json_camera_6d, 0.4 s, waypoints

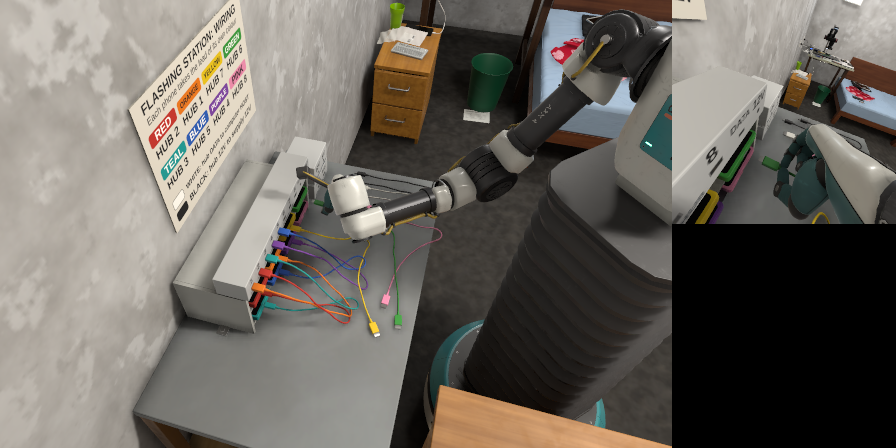R -22 -43 1203, -34 51 79, 31 -73 61, 0, tips 18 37 106, 19 52 108, 6 45 63, -10 43 56, -22 42 51. Base. Camera 1768, 0 -65 -76
{"arm": {"position": [-0.022, -0.043, 1.203], "rotation": [-0.888, -0.452, -0.086, 0.312, -0.728, 0.610], "gripper": 0.000, "thumb": [0.018, 0.037, 0.106], "index": [0.019, 0.052, 0.108], "middle": [0.006, 0.045, 0.063], "ring": [-0.010, 0.043, 0.056], "little": [-0.022, 0.042, 0.051]}, "base": [0.000, 0.000, 0.000]}

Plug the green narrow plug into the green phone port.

{"arm": {"position": [-0.021, -0.044, 1.202], "rotation": [-0.886, -0.455, -0.091, 0.310, -0.726, 0.614], "gripper": 0.000, "thumb": [0.019, 0.047, 0.101], "index": [0.021, 0.042, 0.102], "middle": [0.006, 0.045, 0.063], "ring": [-0.011, 0.043, 0.057], "little": [-0.021, 0.041, 0.052]}, "base": [0.000, 0.000, 0.000]}
